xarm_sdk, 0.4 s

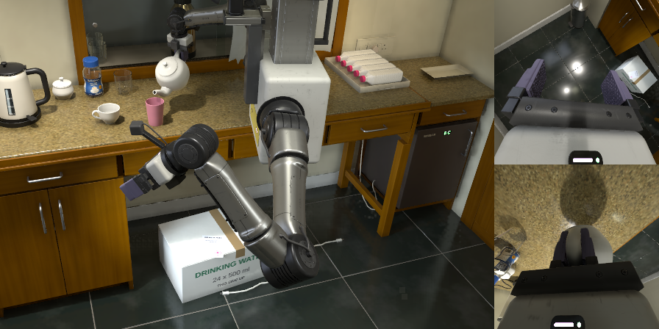R 304 -749 211, -9 -13 -99, -84 55 1, 17. L 395 456 427, 68 -31 -67, -46 -89 -5, 94. Base. Camera 303 1462 1130, -11 -83 -55, -99 10 5
right.set_servo_cartesian([304.2, -748.6, 211.3, 179.7, -8.8, -123.2])
right.set_gripper_position(153)
left.set_servo_cartesian([395.3, 455.7, 427.0, -175.7, -47.8, -30.3])
left.set_gripper_position(850)
base.move(0.0, 0.0, 0.0)

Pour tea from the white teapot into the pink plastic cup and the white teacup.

right.set_servo_cartesian([304.9, -748.9, 214.6, 179.7, -7.6, -123.2])
right.set_gripper_position(2)
left.set_servo_cartesian([395.6, 455.0, 426.9, -175.7, -47.8, -30.3])
base.move(0.0, 0.1, 0.0)
